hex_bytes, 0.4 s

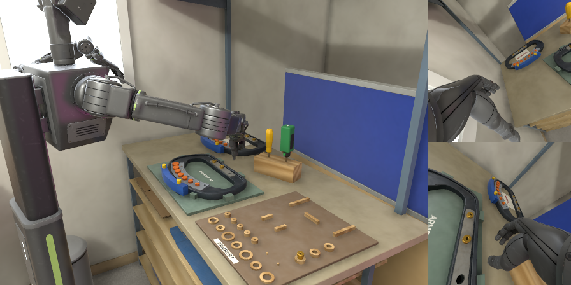R 74 515 1295, 1 100 1, 12 -1 99, 31, tips 13 18 105, 20 61 105, 5 61 105, -8 34 55, -18 33 50. L -477 241 1553, 1 100 0, -75 1 -66, 81, tips 13 10 103, 18 -89 104, 3 -90 105, -11 -90 102, -24 -88 86. Base. Camera 609, -1 33 94, 100 2 0

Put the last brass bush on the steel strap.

4694E87A48278208899E88008008008008008008008008008008008008008008008048017FE800800800000800800800800800800800800800800800800800800800800800800
